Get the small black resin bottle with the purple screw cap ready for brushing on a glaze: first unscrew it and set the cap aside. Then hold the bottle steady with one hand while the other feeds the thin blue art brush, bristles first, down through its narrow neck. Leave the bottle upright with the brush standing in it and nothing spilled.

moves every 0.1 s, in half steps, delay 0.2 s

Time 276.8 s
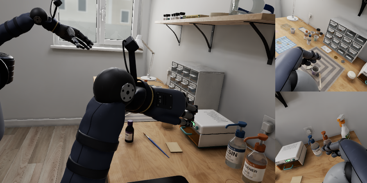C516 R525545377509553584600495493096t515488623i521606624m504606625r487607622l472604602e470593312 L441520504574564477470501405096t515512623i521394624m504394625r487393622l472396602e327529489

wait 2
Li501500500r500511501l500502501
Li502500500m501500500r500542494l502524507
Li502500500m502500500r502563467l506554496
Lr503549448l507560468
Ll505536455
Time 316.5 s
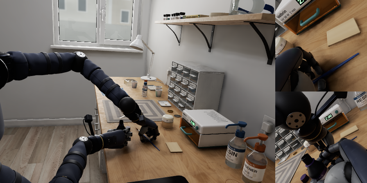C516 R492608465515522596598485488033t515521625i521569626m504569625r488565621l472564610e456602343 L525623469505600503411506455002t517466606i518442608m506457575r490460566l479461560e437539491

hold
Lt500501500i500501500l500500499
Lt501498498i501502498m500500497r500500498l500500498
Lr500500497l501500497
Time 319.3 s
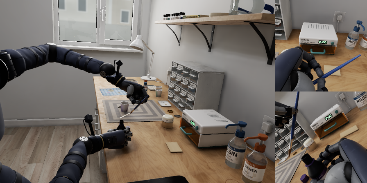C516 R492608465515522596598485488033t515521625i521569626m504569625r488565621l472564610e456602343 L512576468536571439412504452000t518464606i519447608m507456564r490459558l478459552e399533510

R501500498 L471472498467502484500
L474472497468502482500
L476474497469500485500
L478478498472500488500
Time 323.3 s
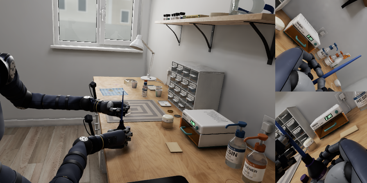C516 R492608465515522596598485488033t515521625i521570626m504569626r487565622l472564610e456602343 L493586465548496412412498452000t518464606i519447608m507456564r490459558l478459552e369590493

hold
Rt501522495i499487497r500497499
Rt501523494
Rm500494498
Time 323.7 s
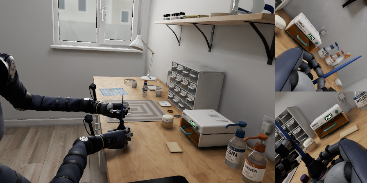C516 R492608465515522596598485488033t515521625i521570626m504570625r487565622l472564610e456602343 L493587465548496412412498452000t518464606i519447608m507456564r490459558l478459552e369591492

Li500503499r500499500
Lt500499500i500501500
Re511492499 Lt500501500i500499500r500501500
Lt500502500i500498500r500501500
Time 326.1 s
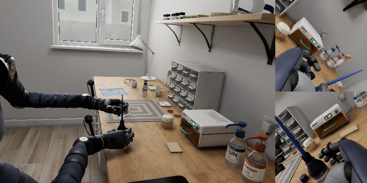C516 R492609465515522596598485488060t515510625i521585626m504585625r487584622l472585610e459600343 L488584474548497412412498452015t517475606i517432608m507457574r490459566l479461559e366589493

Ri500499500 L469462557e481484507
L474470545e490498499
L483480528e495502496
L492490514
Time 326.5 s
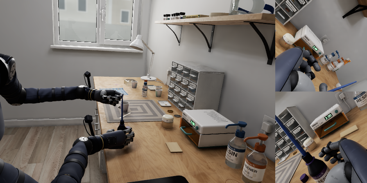C516 R492609465515522596598485488064t515507624i521586626m504586625r487587621l473589609e459600343 L482576486548497413412498452015t517475606i517432608m507457574r490459566l479461559e361586494

R499500496
R498496487
R497490476
R496484465
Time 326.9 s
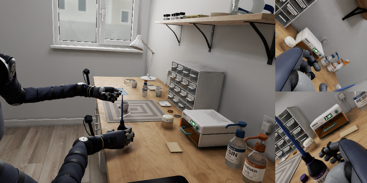C516 R492609465515522596598485488064t515507624i521586626m504586625r487587621l473589609e459600343 L480575489548497412412498452015t517475606i517432608m507457574r490459566l479461559e361586493

R495482455e495518455 L501500498
R492474450e494518448
R491464445
R492456443
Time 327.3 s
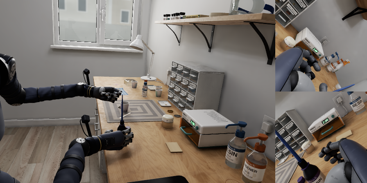C516 R491605456515522596598485488064t515507624i521586626m504586625r487587621l473589609e459602335 L480575489548496412412498452015t517475606i517432608m507457574r490459566l479461559e361586493

R492454441
R495462455e516490459
R496474472
R498488487
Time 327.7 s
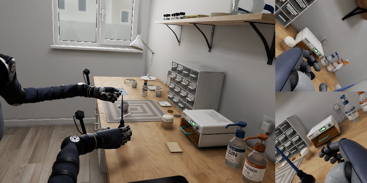C516 R489596444515522596598485488064t515507624i521586626m504586625r487587621l473589609e461603324 L480575489548496412412498452015t517475606i517432608m507457574r490459566l479461559e361586493

hold
hold
hold
hold
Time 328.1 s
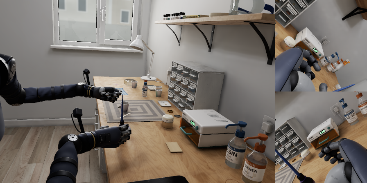C516 R488593441515522596598485488064t515507624i521586626m504586625r487587621l473589609e462602320 L480575489548496412412498452015t517475606i517432608m507457574r490459566l479461559e361586493

hold
hold
hold
hold
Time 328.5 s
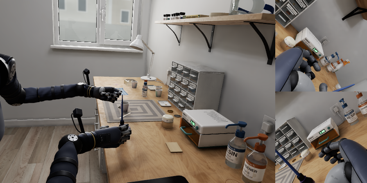C516 R488593441515522596598485488064t515507624i521586626m504586625r487587621l473589609e462602320 L480575489548496412412498452015t517475606i517432608m507457574r490459566l479461559e361586493

hold
hold
hold
hold
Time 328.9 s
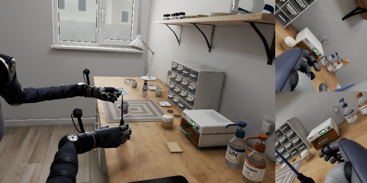C516 R488593441515522596598485488064t515507624i521586626m504586625r487587621l473589609e462602320 L480575489548496412412498452015t517475606i517432608m507457574r490459566l479461559e361586493

hold
hold
hold
hold
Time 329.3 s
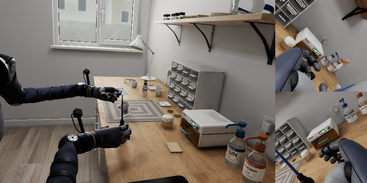C516 R488593441515522596598485488064t515507624i521586626m504586625r487587621l473589609e462602320 L480575489548496412412498452015t517475606i517432608m507457574r490459566l479461559e361586493

done
